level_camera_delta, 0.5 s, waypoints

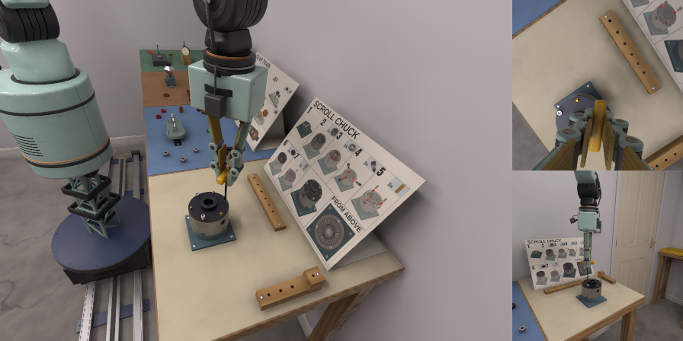R -34 370 447, 0 100 0, 93 0 -37, 14. Base. Camera 1419, 6 62 78, 100 -9 0

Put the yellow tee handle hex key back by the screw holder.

R500501500500568500497 B500500500
